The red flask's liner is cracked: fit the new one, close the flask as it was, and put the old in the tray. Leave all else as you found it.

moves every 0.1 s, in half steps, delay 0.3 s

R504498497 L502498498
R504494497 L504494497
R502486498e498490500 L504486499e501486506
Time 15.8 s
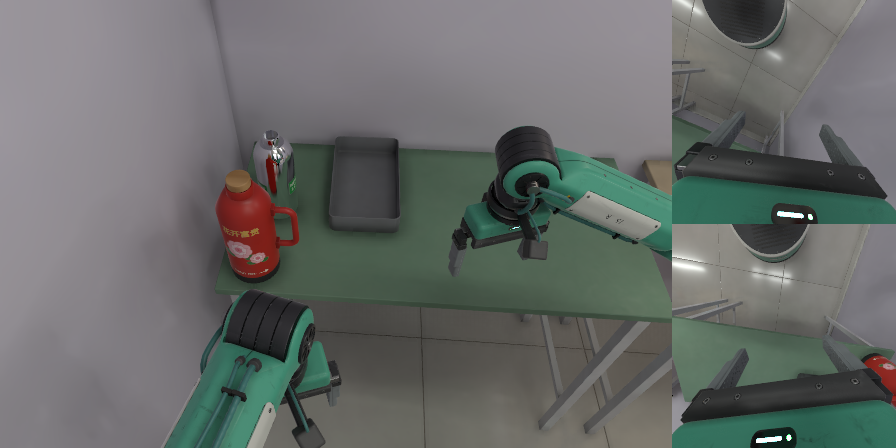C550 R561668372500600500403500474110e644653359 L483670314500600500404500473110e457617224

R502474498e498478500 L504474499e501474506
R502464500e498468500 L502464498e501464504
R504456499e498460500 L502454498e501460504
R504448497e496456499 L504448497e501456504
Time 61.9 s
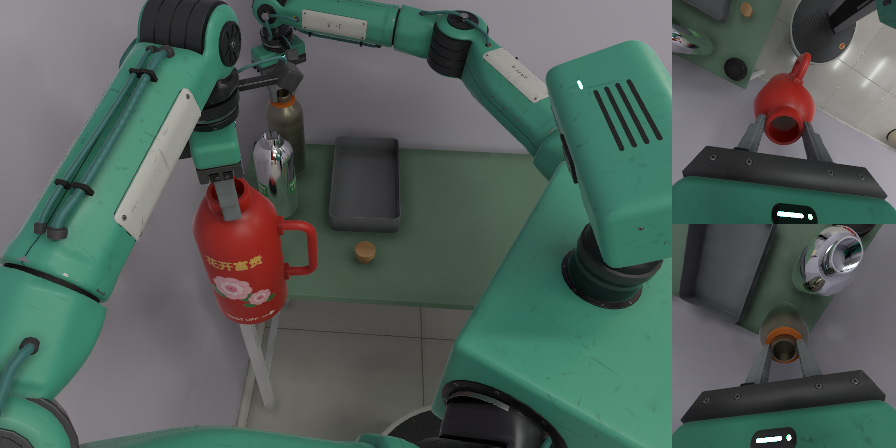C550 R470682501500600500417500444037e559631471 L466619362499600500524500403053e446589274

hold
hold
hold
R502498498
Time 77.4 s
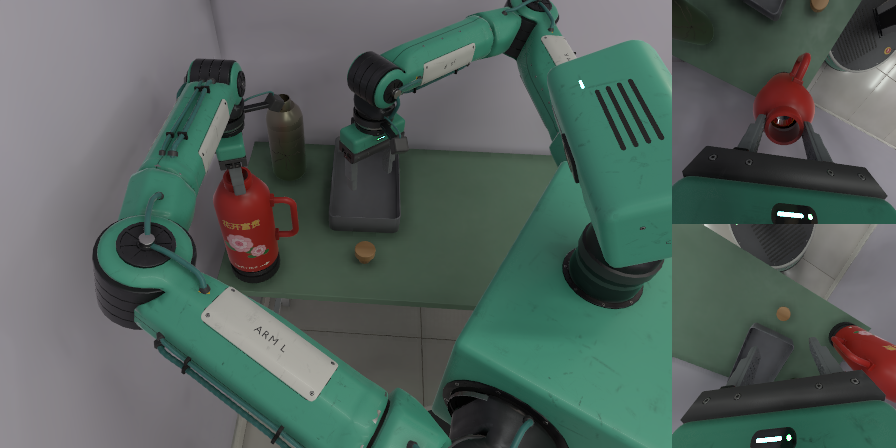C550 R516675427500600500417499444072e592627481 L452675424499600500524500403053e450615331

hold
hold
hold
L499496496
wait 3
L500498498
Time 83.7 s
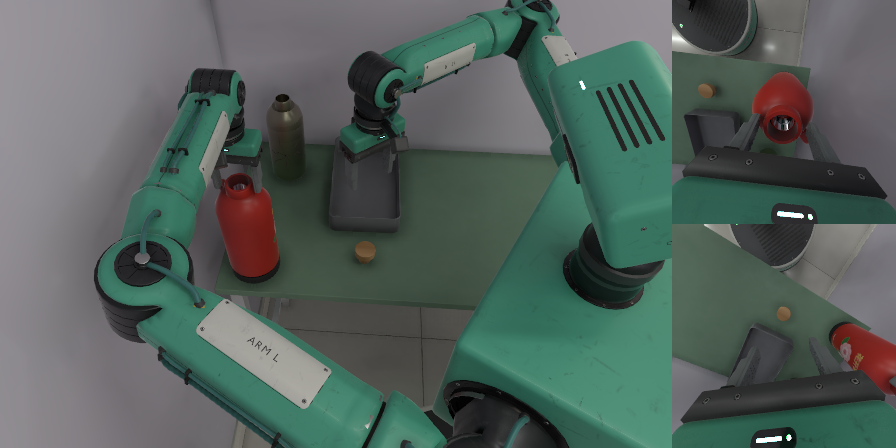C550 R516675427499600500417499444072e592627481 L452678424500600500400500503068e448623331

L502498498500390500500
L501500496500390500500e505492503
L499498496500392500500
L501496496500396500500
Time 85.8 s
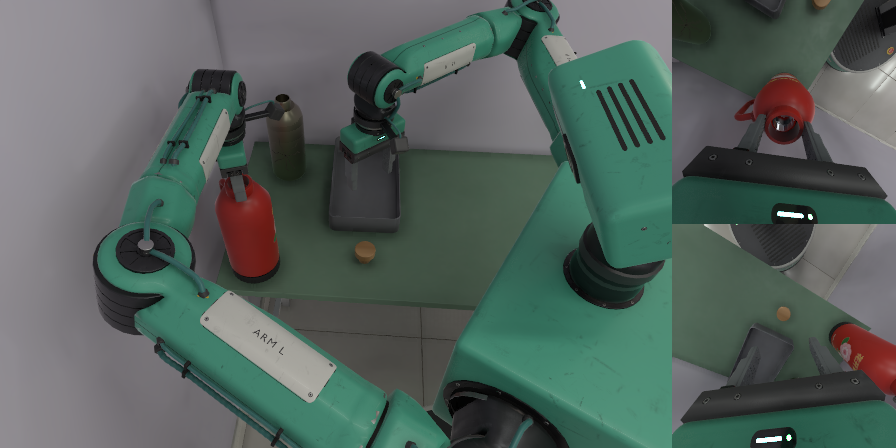C550 R516675427499600500417499444072e592627481 L452678424500600500523500403053e449617330

L502502498500608502500e501512504
L501502496500610502500
L499502496500608500500
L499502496500608500500e499516504
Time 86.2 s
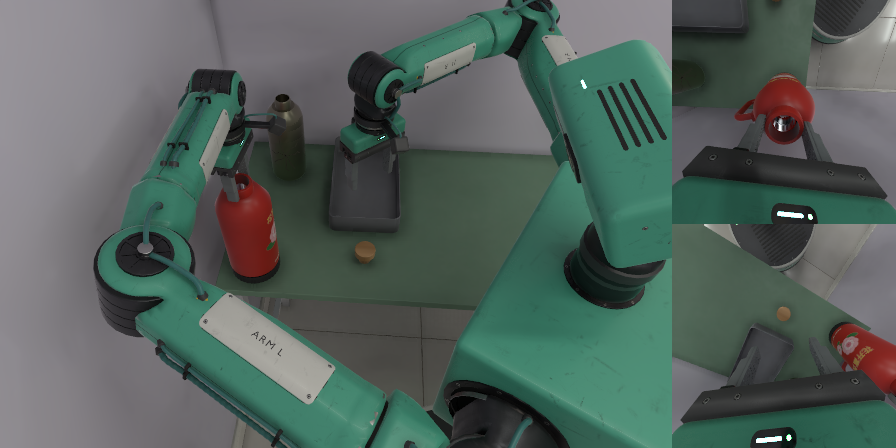C550 R517675427499600500417499444072e592627481 L452678424500600500469500405053e449619331

L501502496500610500500
L502502498502610500500e501510504
L500502498502610500500
L501502496500610500500
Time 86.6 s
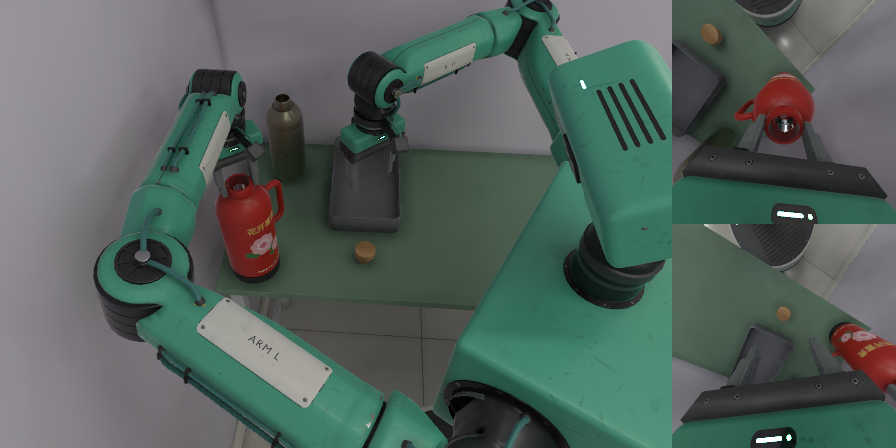C550 R516675427499600500417499444072e592627481 L452679424500600500409500459053e448622331

L499500496500608502500e501510504
L500500498502610500500
L500500498502610500500
L499500496502608502500e498510502
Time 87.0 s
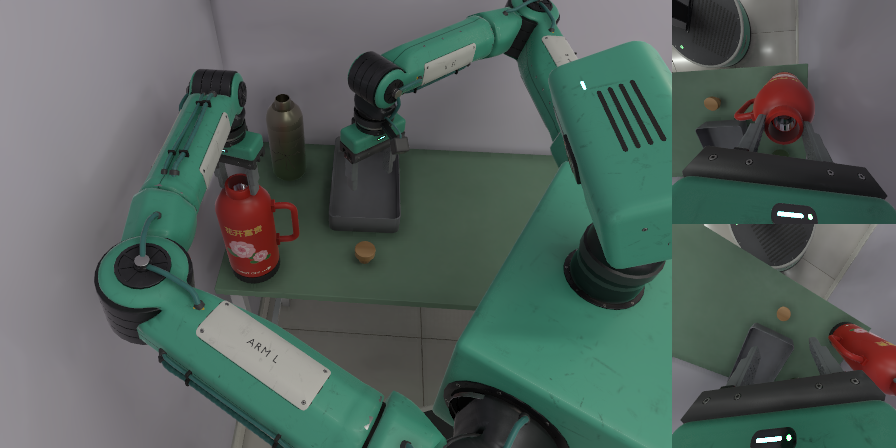C550 R516675427499600500417499444072e592627481 L453679424500600500409500541053e448624331

L500500498502608502500
L500500498502608502500e500508502
L502500498502608502500
L500500498502604500500e500508500
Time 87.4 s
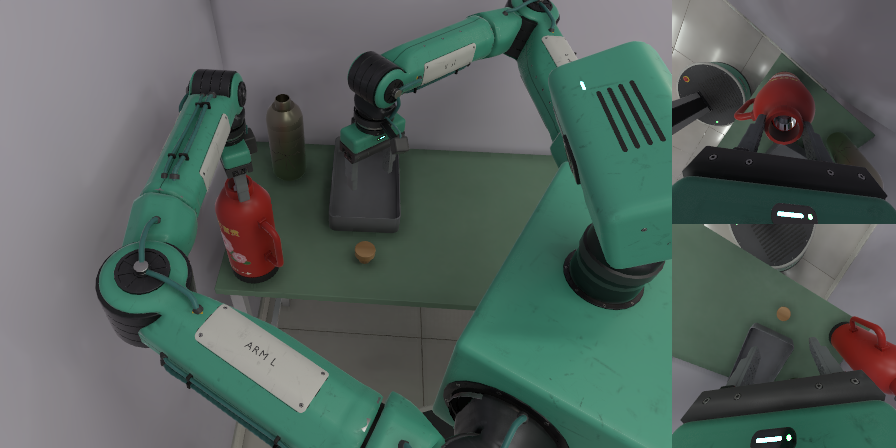C550 R516675427499600500417499444072e592627481 L452679424500600499469501595053e447626331

L500500498502584500500
L502500498502562500515
L502498498502534500500
L499496496502506500500
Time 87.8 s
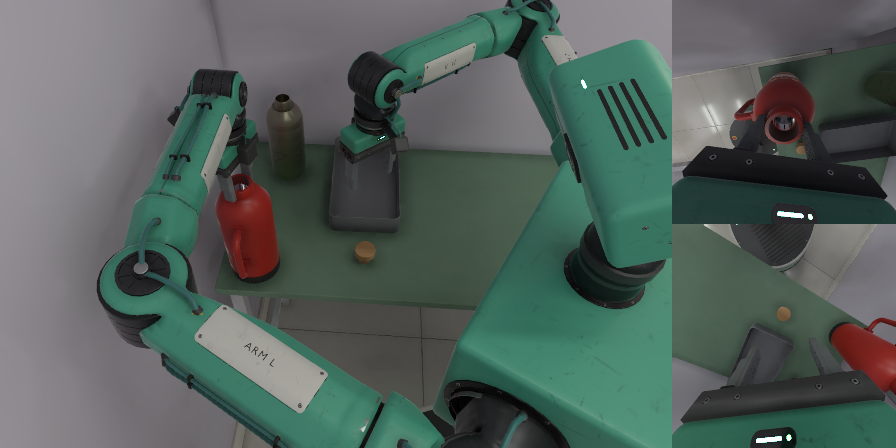C550 R516675427499600500417499444072e592627481 L452679424499600499549501587053e447627331

L499496496502478500500
L501496496502452500500e502492502
L502498498500422500500
L502496498500400500500
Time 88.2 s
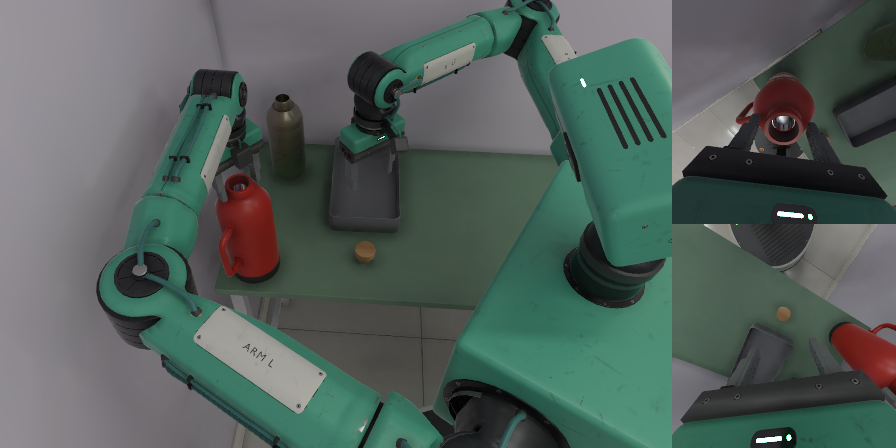C550 R516675427500600500417499444072e592627481 L452679424499600499571501570068e447628331

L502498498500394498500e503494504
L499500496500392500500
L499498496500390500500
L501498496500390500500
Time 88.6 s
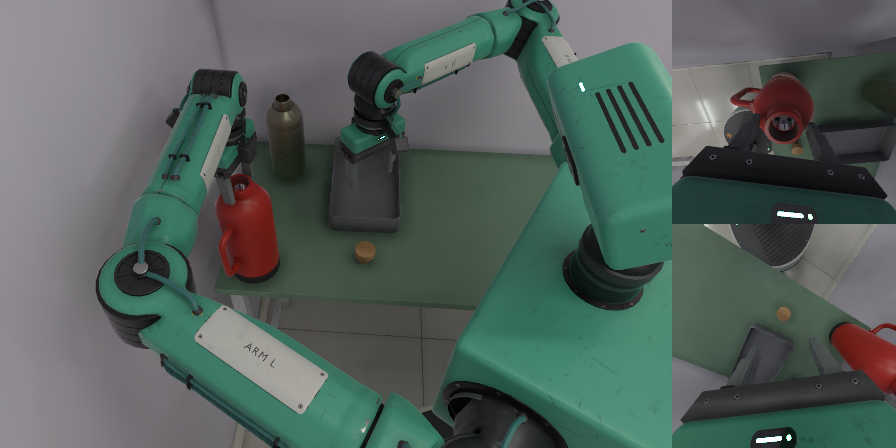C550 R517675427499600500417499444072e592628481 L453679424499600500524500597068e447627331

L502498498500390500500e503496504
L502498498500392500500
L501498496500392498500e505488503
L501498496500392498500
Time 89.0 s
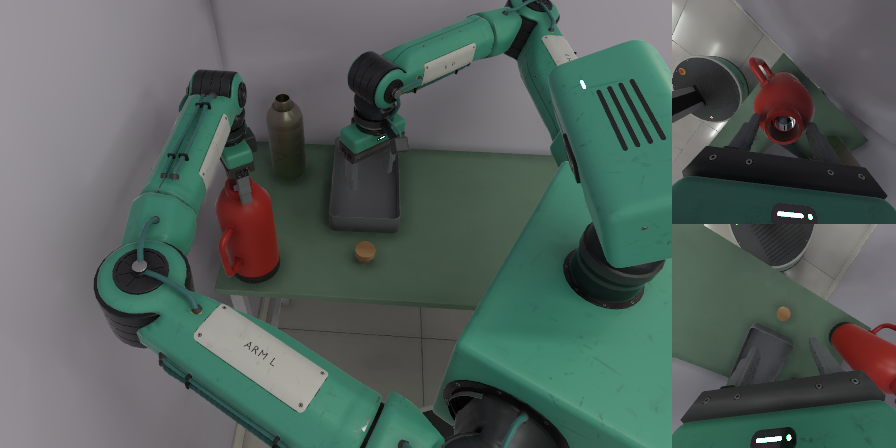C550 R516675427500600500417499444072e592627481 L452679424499600500444500583068e447626330

L500496498500392500500
L502498498500392500500
L501498496500392500500e503494504
L499498496500392498500
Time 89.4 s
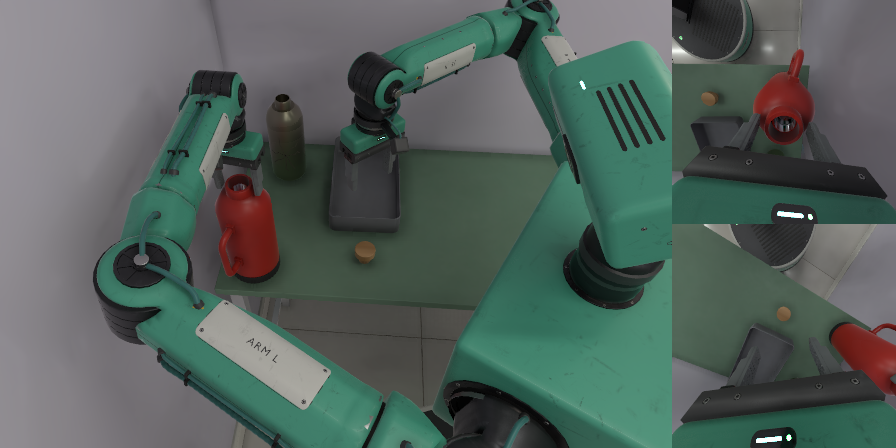C550 R516675427500600500417499444072e592627481 L452679424500600500401500514068e448623330

L501498496500392498500e505490505
L501500496500392500500
L502498498500390500500
L500498498500394500500e505492505
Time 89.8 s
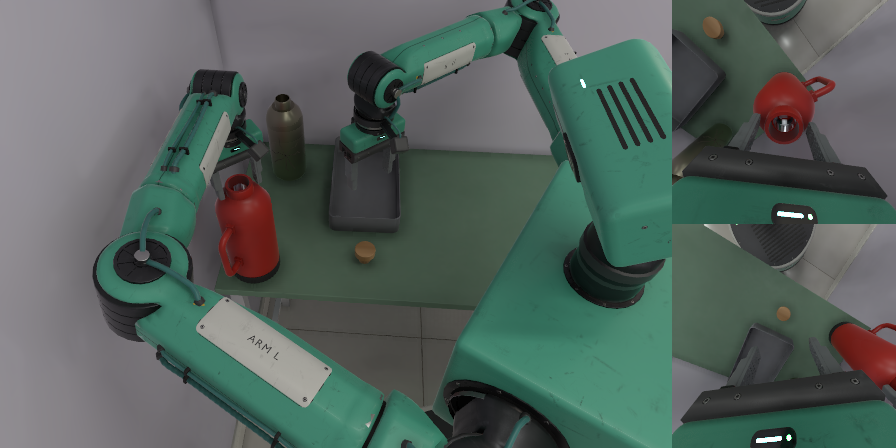C550 R516675427499600500417499444072e592627481 L452679424500600500423500436068e448621330

L499498496500414500500
L501496496500440500500
L501498496500468500500
L502498498
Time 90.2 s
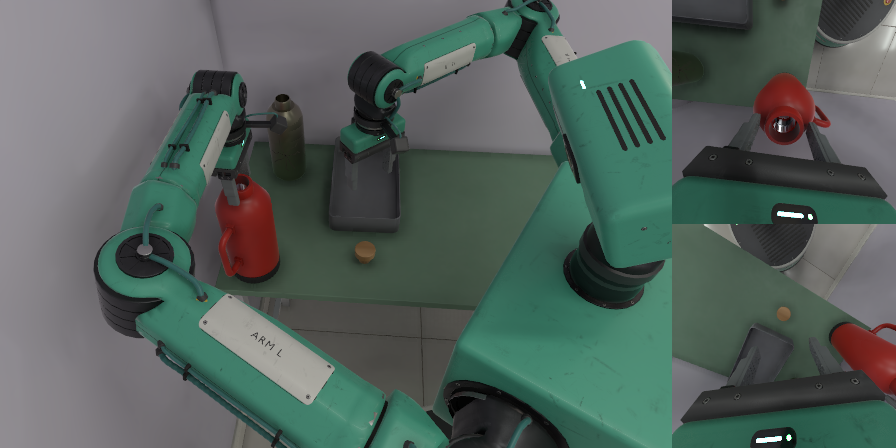C550 R516675427499600500417499444072e592627481 L452679424499600500496500400068e449619331

hold
hold
L501498496500500500472
hold
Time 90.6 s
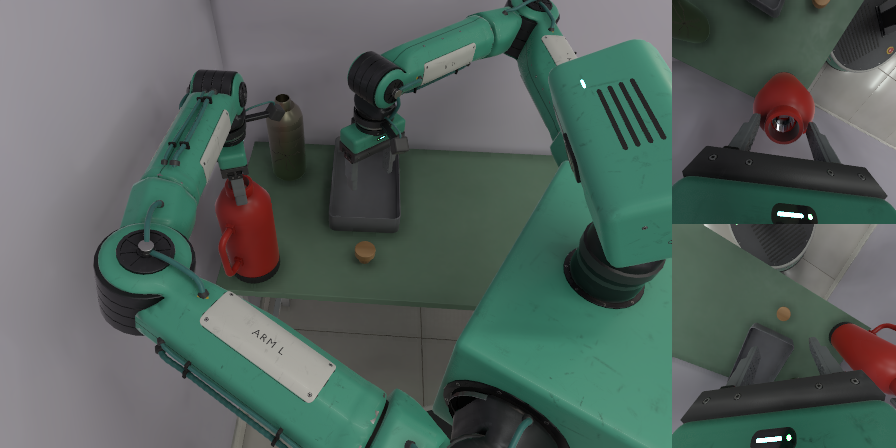C550 R516675427499600500417499444072e592627481 L452679424499600500524500403068e449618331

hold
hold
hold
hold
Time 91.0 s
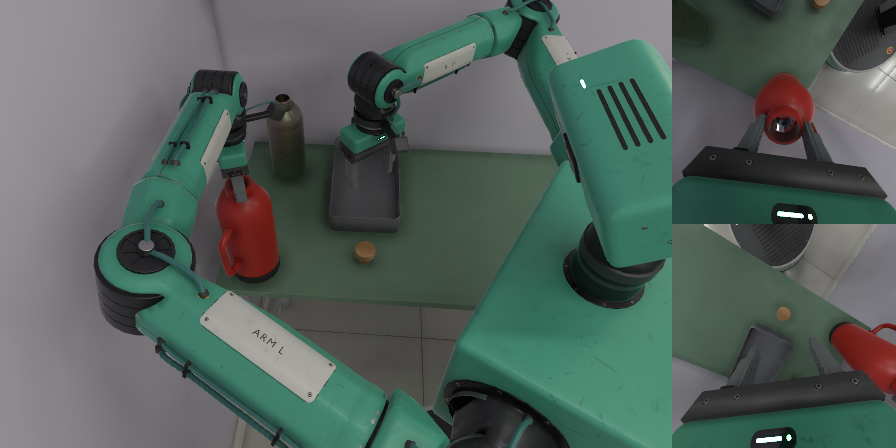C550 R516675427499600500417499444072e592627481 L453679424499600500524500403053e449618331

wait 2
L500498498502504500500
L500500498502524500500e503500504
L500500498502548500500
L500502498502572500500
L499504496502592500500
L499504496502602500500e496516503
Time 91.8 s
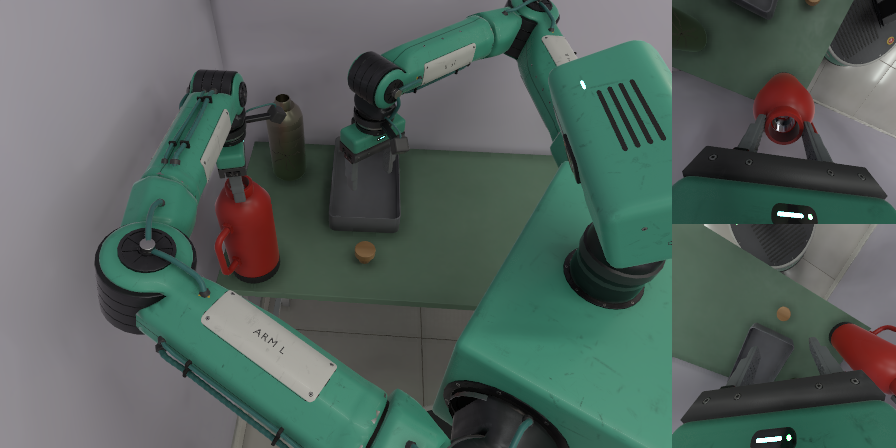C550 R517675427499600500417499444072e592627481 L452679424500600499511500401053e449618331

L500506498502602500500
L502508498502600500500e498516502
L500508498502602500500e498516502
L500510498502602500500e496520503
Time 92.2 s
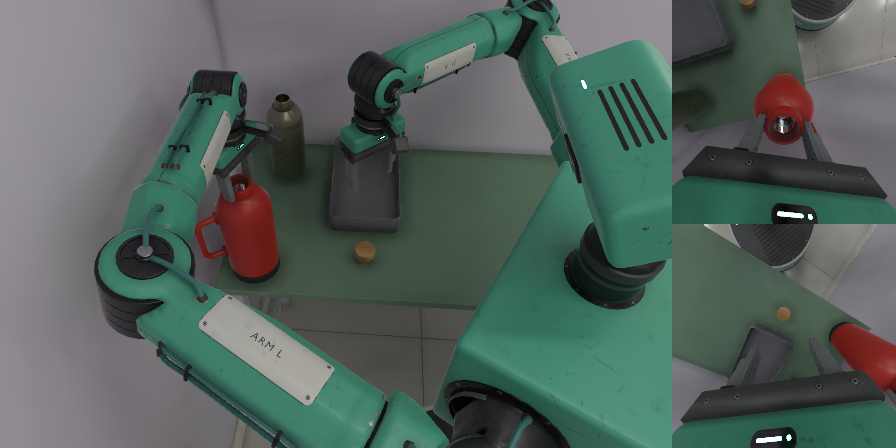C550 R516675427499600500417499444072e592627481 L452679424499600499444499417053e449620331

L500510498502602500500e496520503
L500512498502602500500e498516502
L502514498500602500500e498520502
L502514498500602500500e499520504
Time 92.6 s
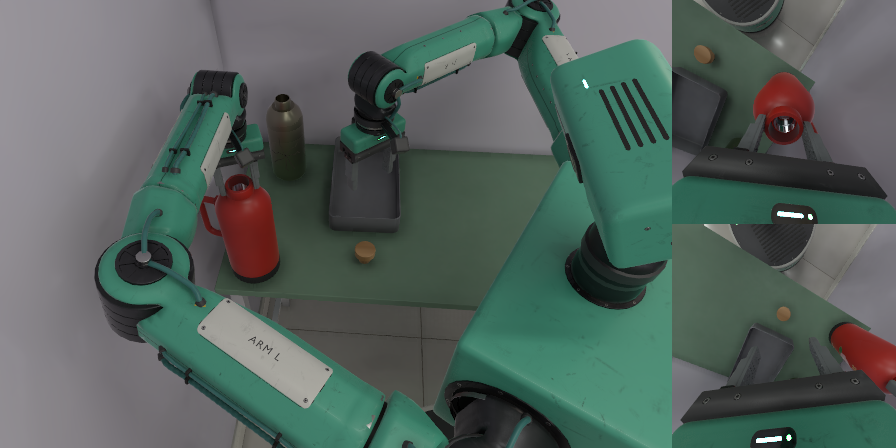C550 R517675427499600500417499444072e592627481 L452679424499600500402499481053e448622331

L500516498500602500500e500514502
L500518498500604500500e500516502
R500500498 L502518498500602500500e498520502
R498514498 L502520498500602500500e498520502
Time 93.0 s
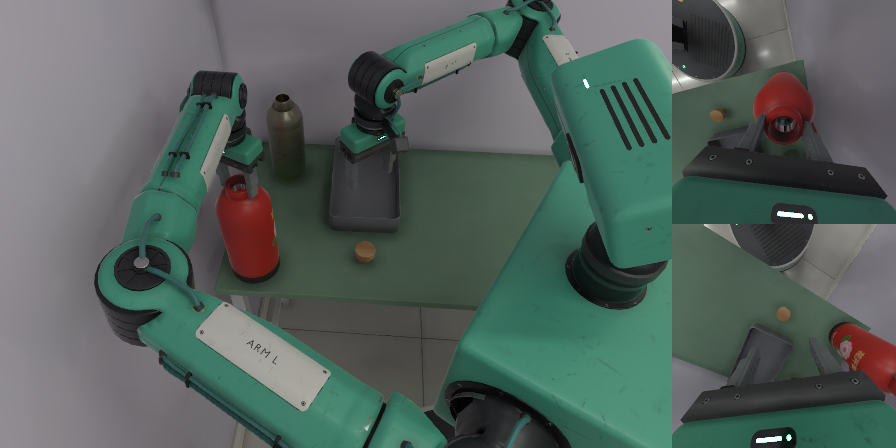C550 R517675427499600500417499444072e592627481 L452679424499600500417499556053e448624331

R500534498 L500520498500602500500e498522502
R500558498 L500522498500602500500e498522502
R500574498 L502522498500600500500e498520500
R500586500 L501522496500594500500e498518500
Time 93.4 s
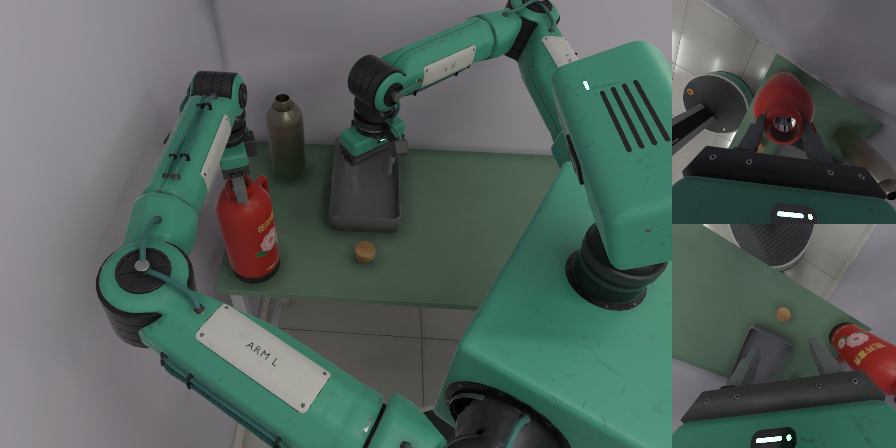C550 R516677427499600500417499444072e592628481 L452679424499600500481500598053e448626331

R498592500 L499522496500584500500e498518500
R498592498 L499522496500570500500e498518502
R500590498 L501520496500558500500e498514500
R500586498 L501520496500548498500e500510502
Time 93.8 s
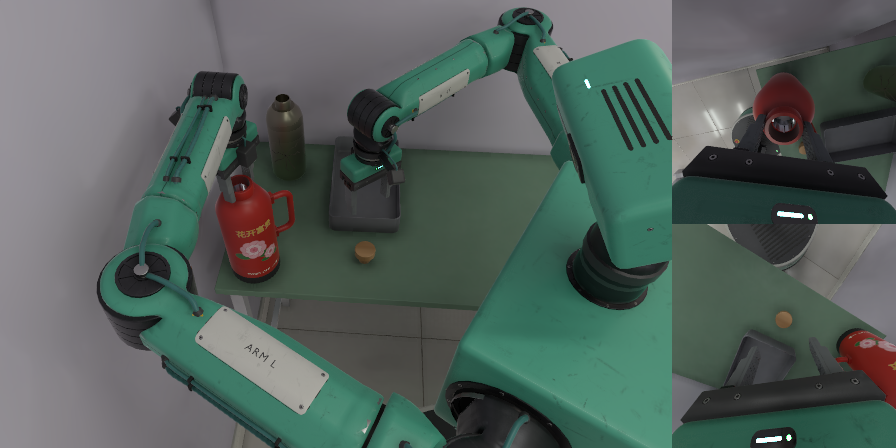C550 R517695427500600500417500444072e591635481 L452680424499600500552500585053e447627331

R497576496 L500520498500540498500
R500558498 L501520496500532500500
R500538498 L501520496500524500500
R500518498
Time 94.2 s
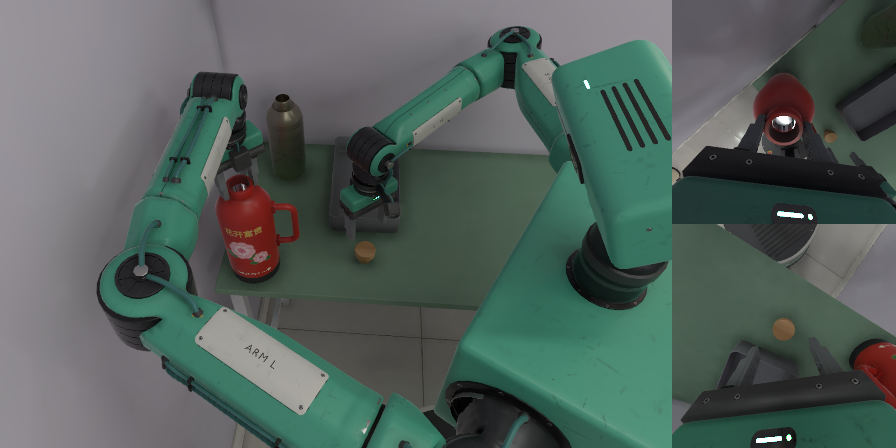C550 R516715427500600500417500444072e590644481 L452680424499600500582500558053e447628331

R500504498 L499518496500508498500
hold
hold
hold
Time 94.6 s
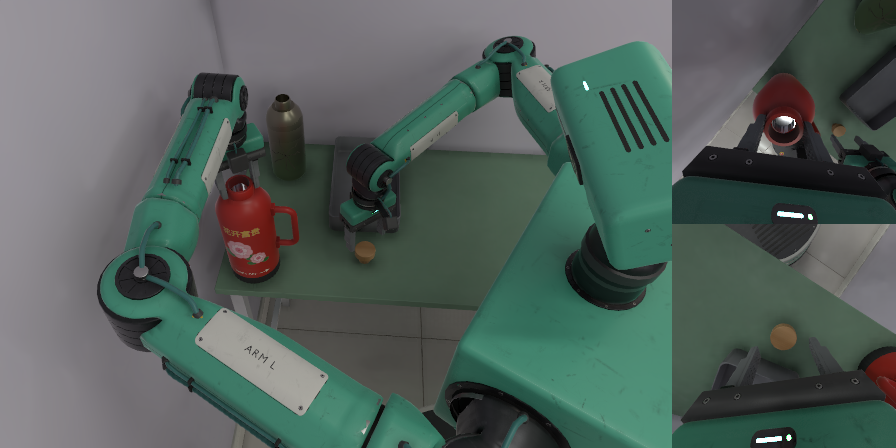C550 R516722427500600500417500444072e589649481 L452680424499600500588501547054e447628331

hold
R498498498
R496498499
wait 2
R500500498
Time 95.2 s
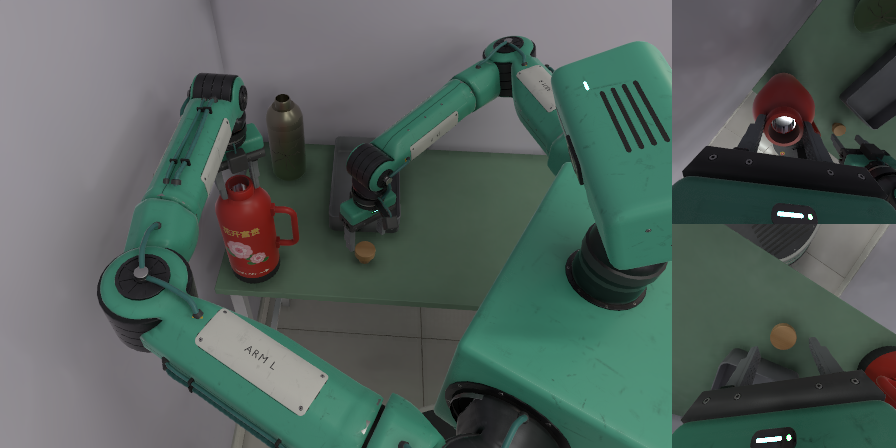C550 R516722427499600500417499444072e589649481 L452680424499600500589500546053e447628331

hold
L501516496500506500500
L501516496500510500500
L499516496500514500500
L499514496500516498500
L502514498500516498500
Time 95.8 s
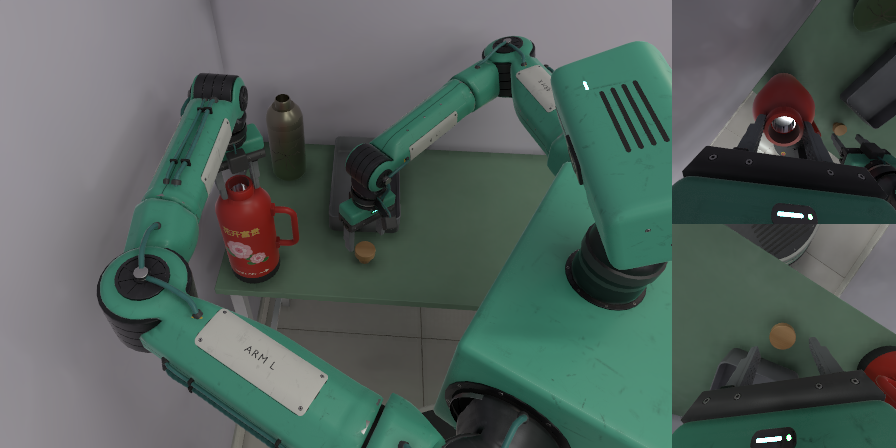C550 R516722427499600500417499444072e589649481 L452680424499600500590501544054e447628331

L502514498500512498500
L502514498500508498500
L500500498500500500500
hold
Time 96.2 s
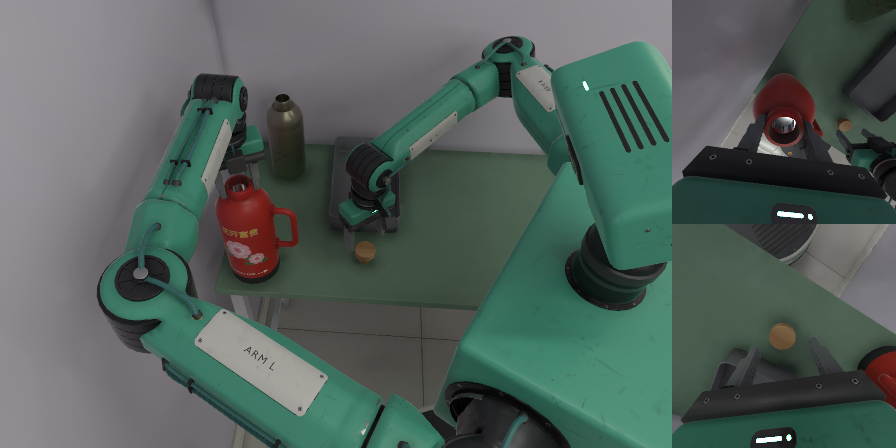C550 R516722427500600500417500444072e589649481 L452681424499600500593501537053e447629331

hold
hold
hold
R502514498500500500494
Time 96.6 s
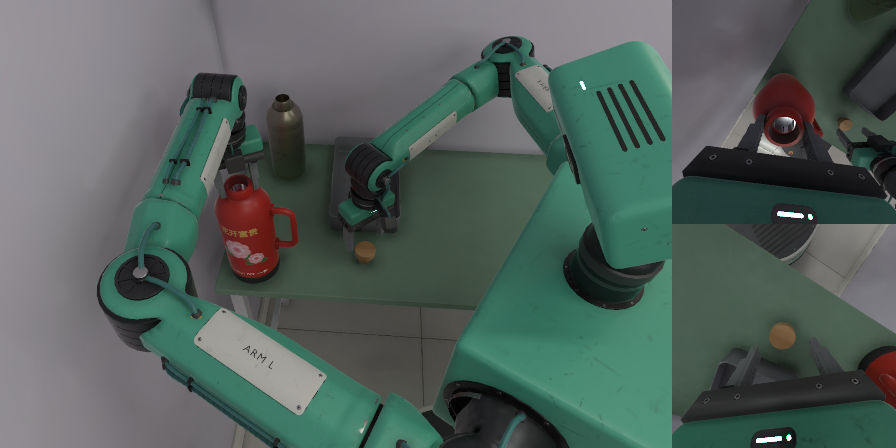C550 R516723427500600500417500444072e589649481 L452681424499600500593501536053e447629331

R502530498 L500498498500498500523
R502540498
R502542498 L500496498
R502536498 L501478496
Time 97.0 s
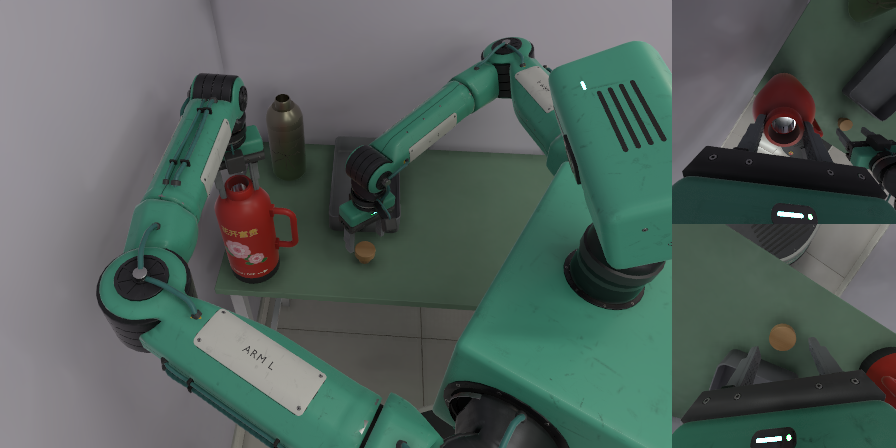C550 R516725427500600500417500444066e589650481 L452681424499600500593501536053e447629331

R504524497 L503458495
R502512498 L501452496
L501458496
L499474496
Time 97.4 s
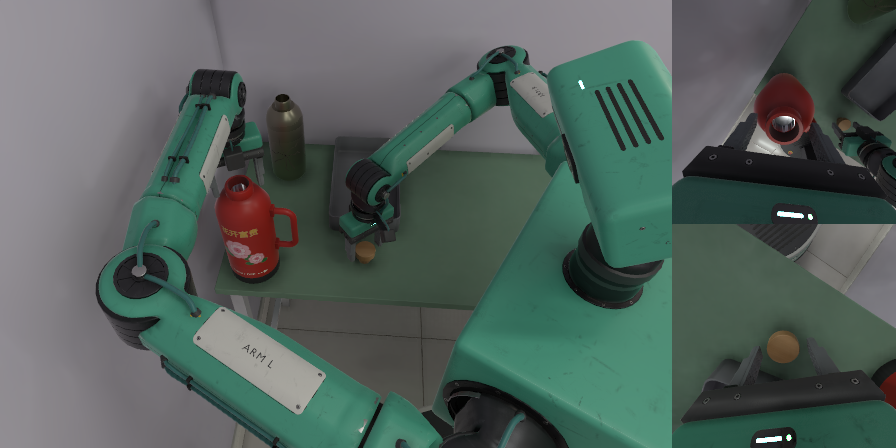C550 R516733427500600500417500444066e589654480 L452678424499600500593501537076e447628331

hold
hold
R500498498500500500468 L502500498
hold
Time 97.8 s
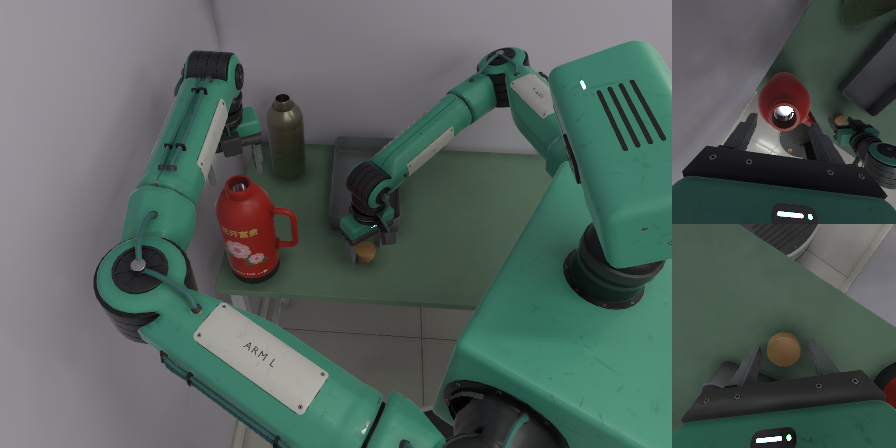C550 R516734427500600500417499444066e589655480 L452670424499600500593501537076e448624331

hold
hold
hold
hold
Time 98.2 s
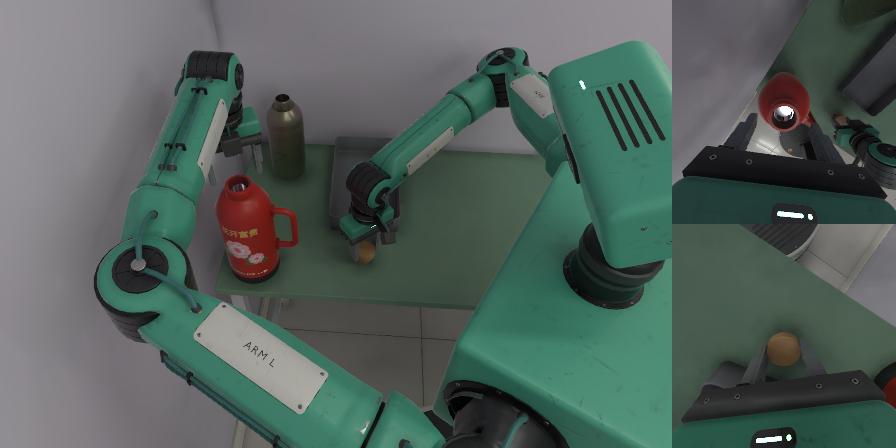C550 R516734427500600500417499444045e589655480 L452671424499600500593501537076e448624331

hold
R501498496
hold
hold
R502498498
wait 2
R502478498 L506496475
R502452498 L511494452e479492459
R499426496 L517490425
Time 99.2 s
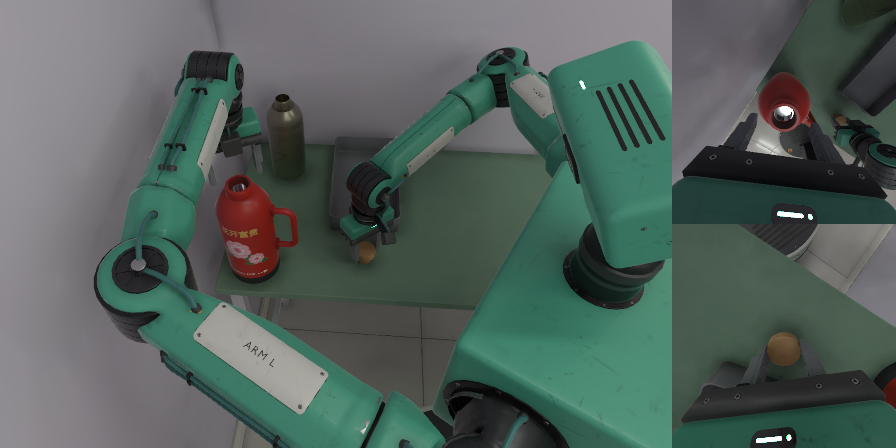C550 R516734427500600500417499444045e589655480 L452671424499600500593501537076e448624331

R497406496e499454504 L523488403
R491396495 L524490393
R485394496 L525490389
R477394497 L525490389
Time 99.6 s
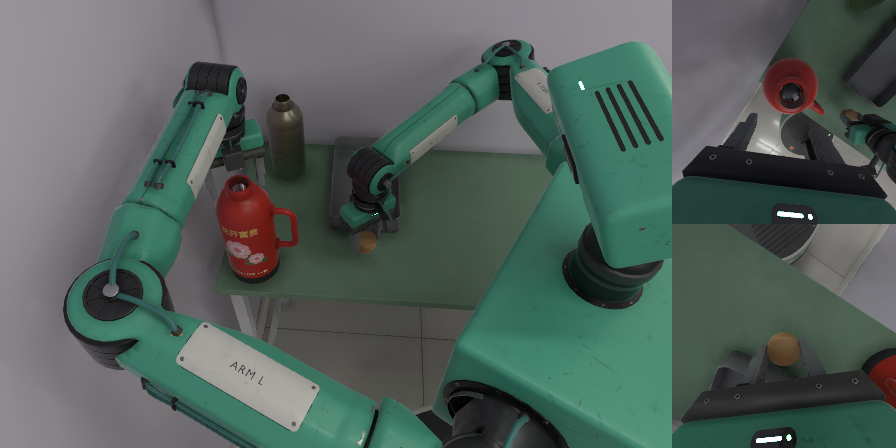C550 R516722427499600500417499444045e590651481 L455670412499600500593501537076e443623322

R471394498 L525488391e480498408
R469396497 L526490395e486494413
R469396495 L523490401
R465398495e464448487 L518492422
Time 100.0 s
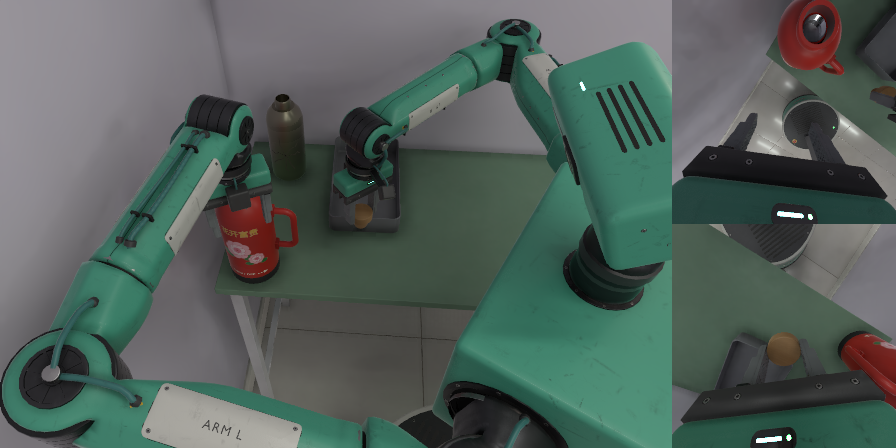C550 R512699427499600500417499444045e588640481 L460668389499600501593501537076e436623301

R459402496 L514494447
R445412496 L508496472
R429426497 L503498491
R412450495
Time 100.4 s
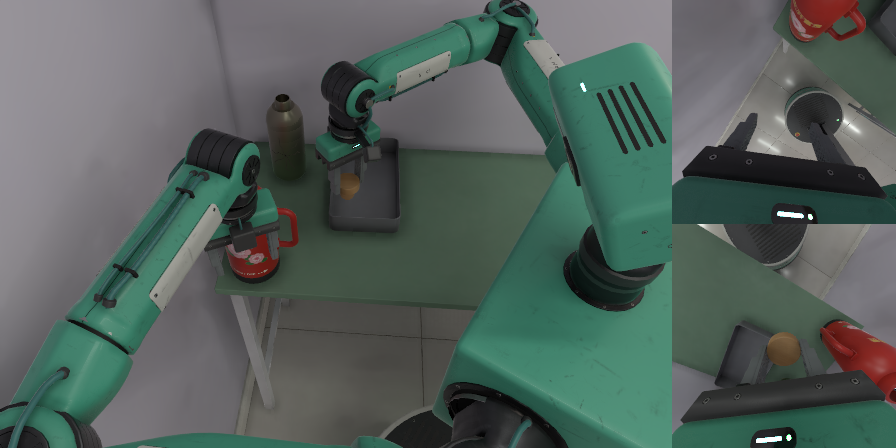C550 R504676426499600500417499444045e582629479 L464666370499600501593501537076e434622284

R400472493
R394488492
R394496492
R400500493
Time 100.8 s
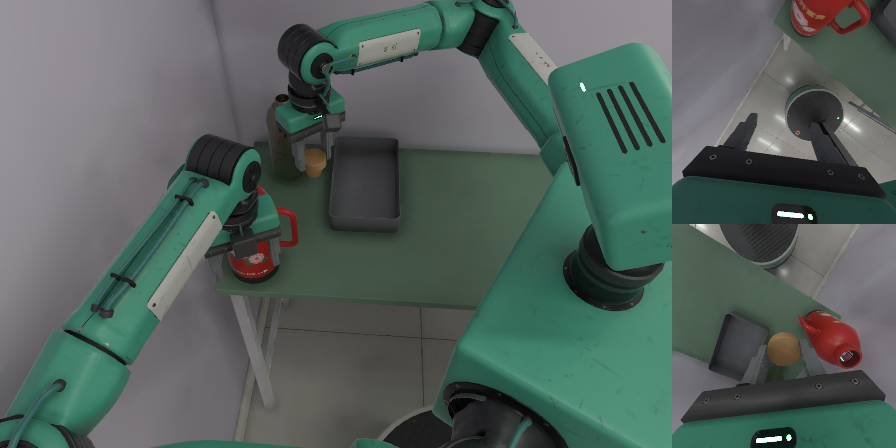C550 R487662426500600499417500444045e568621474 L465666368499600500593501537076e434622281

R406500494e429494450
R428500495
R453498497
R478500499
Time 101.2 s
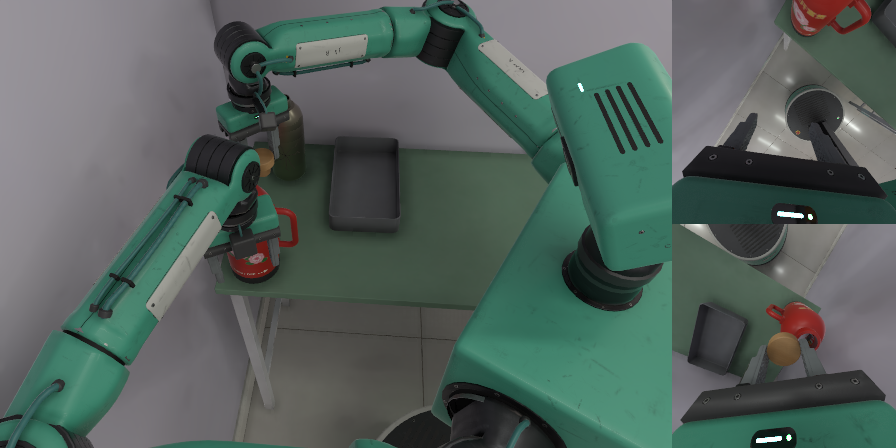C550 R464661424501600499417500444045e549620464 L465666368499600500593501537076e434622281

hold
R502500502
hold
hold
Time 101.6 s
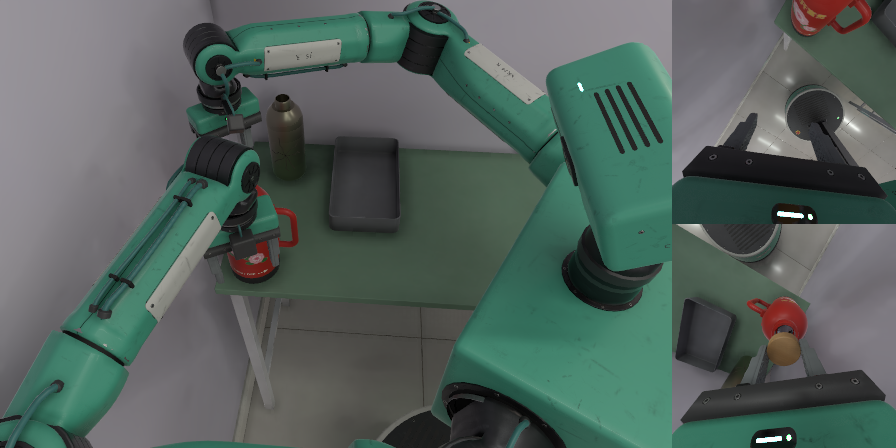C550 R454661424500600499417500444045e541619457 L465666368499600500593501537076e434622281

hold
hold
R504498501 L504498501
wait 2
L502500500
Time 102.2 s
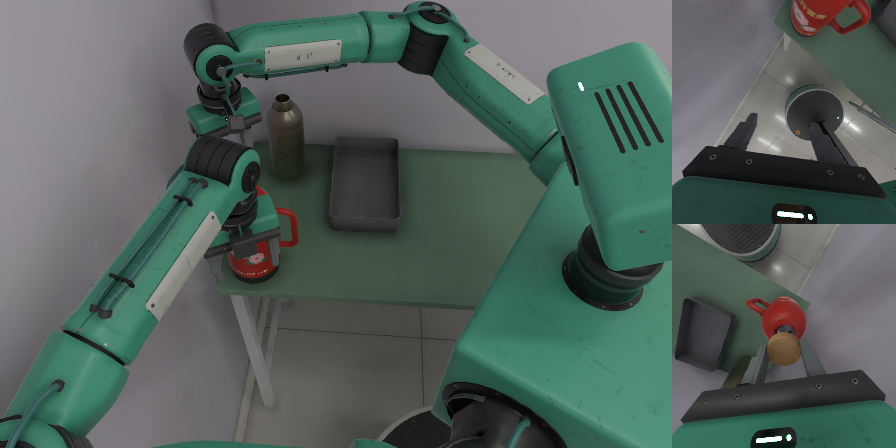C550 R454661424500600500417499444045e541619457 L465666368499600500593501537076e434622281

hold
R500508500
R498528500
R498542500
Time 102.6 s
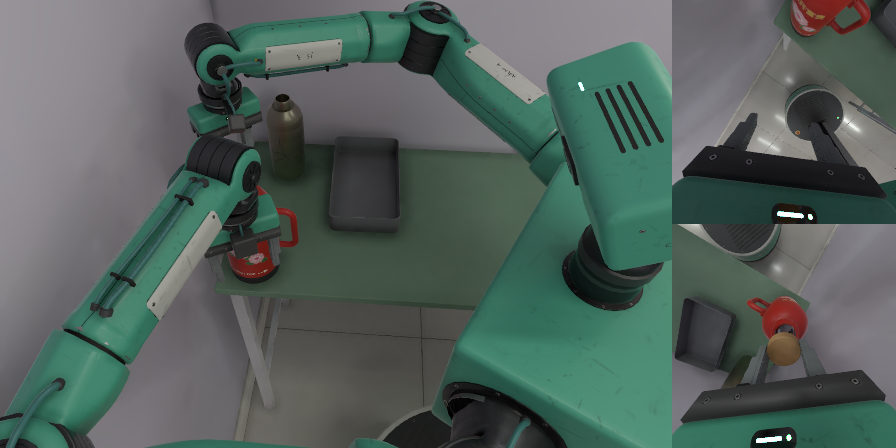C550 R454661424500600500417499444045e541619457 L465666368499600500593501537076e434622281

R500546500 L502498500
R500536500
R502522500
R504514499
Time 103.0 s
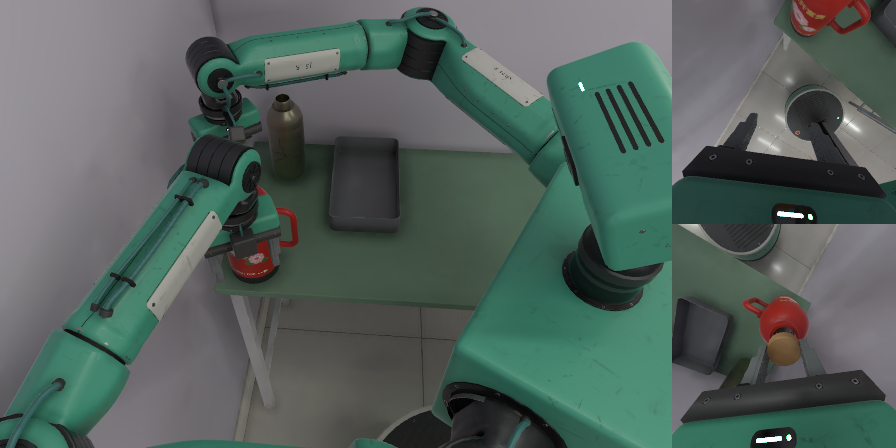C550 R454668425500600500417500444045e540622458 L465666368499600500593501537076e434622281

R504512499
R502514498
R502514500
R502518500
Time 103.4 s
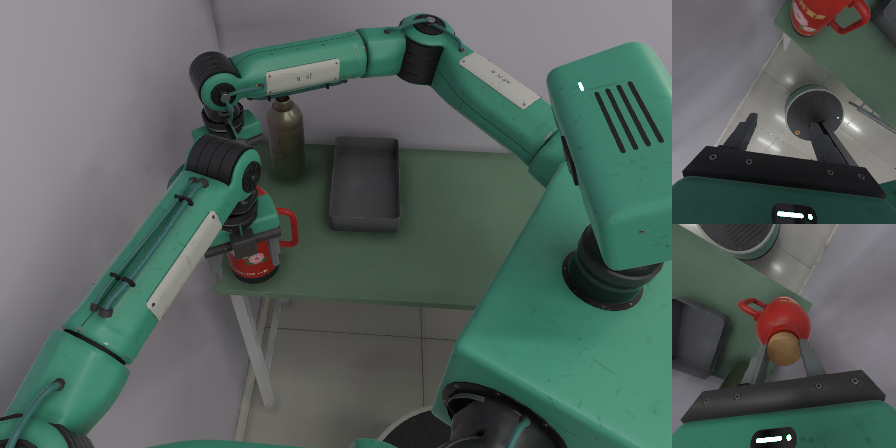C550 R453674425500600500417500444045e540625458 L465666368499600500593501537076e434622281

R502524500
R502526500
R502526500
hold
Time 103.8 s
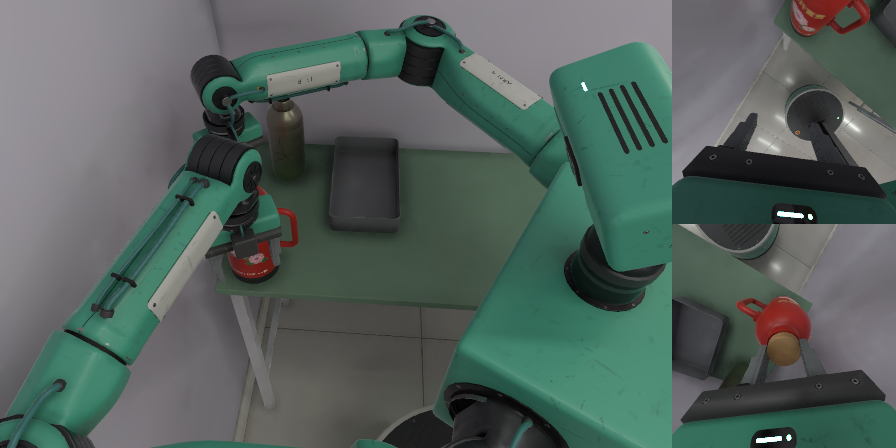C550 R453675425499600500417499444045e540626458 L465666368499600500593501537076e434622281

hold
R502512500
R502500500500500500521
R502498500500500500500
hold
R506494497
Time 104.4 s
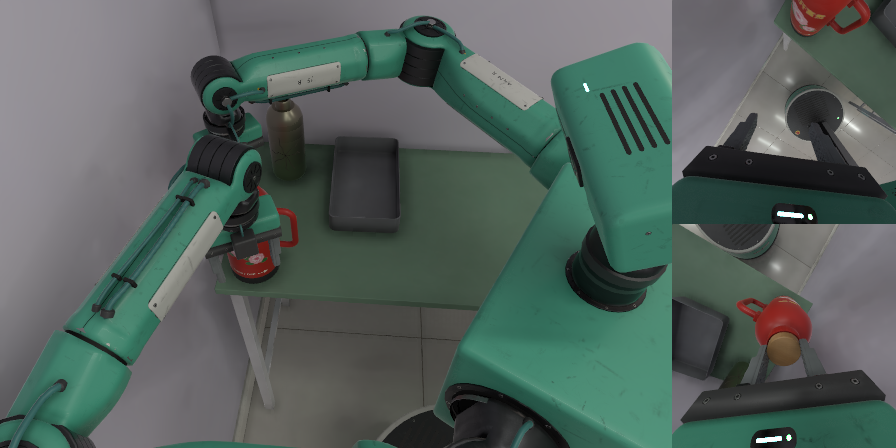C550 R453675425499600500417499444045e540627458 L465666368499600500593501537076e434622281

R506492497
R502478500
R503462506
R508454527
